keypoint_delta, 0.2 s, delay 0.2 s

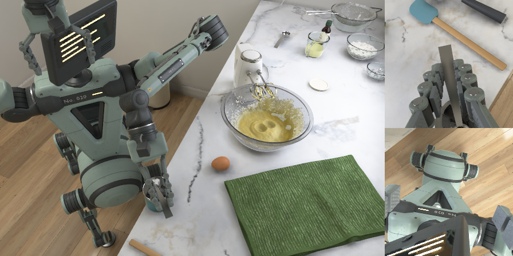R -317 416 604, 0 100 0, -92 0 -39, 116. L -69 612 340, 26 75 -61, -92 0 -40, 15. Camera 720, 0 73 69, 100 0 0

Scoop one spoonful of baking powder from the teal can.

R500500500 L503475491513504511485504499
